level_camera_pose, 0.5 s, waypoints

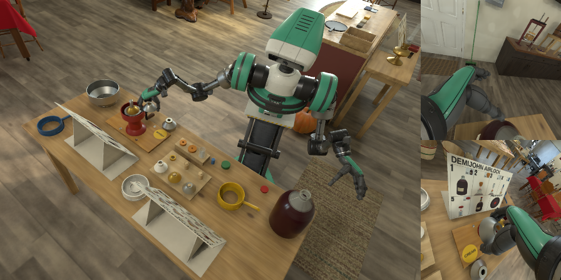R -232 912 1006, -1 100 -1, -100 -1 -4, 60, tips 15 7 125, 24 84 125, 6 81 125, -10 41 62, -21 40 56. L 614 842 530, -39 59 -71, -88 0 48, 96, tips 15 12 123, 21 -106 124, 4 -106 125, -13 -107 122, -28 -104 102. Base. Camera 1182, 7 74 67, 100 -9 0
R442728502499600499400499496060t500500500i500500500m500500500r500500500l500500500 L653710382461559429412500548096t500500500i500500500m500500500r500500500l500500500 B500500500

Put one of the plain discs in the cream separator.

R421725523499600499400500503046t500503500i500499500l500499500 L653711383
